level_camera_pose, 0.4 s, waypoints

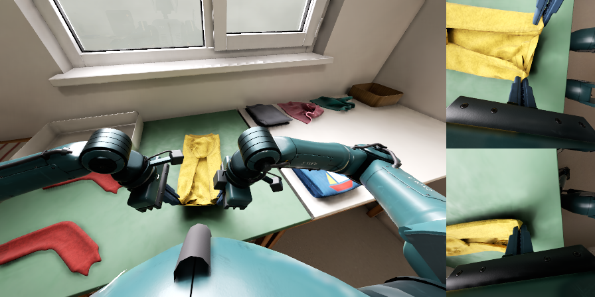R -5 375 201, -32 95 5, 8 8 -99, 3. L -132 374 201, 30 95 9, 8 7 -99, 3. Base. Head -8 43. Camera 436, 0 68 73, 100 0 0
R499594300468595505508508401003 L467593300530595509508507401003 B500500500 E500500

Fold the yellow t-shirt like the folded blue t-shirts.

R499584296468595504508506401000 L467583296531595508508505401006
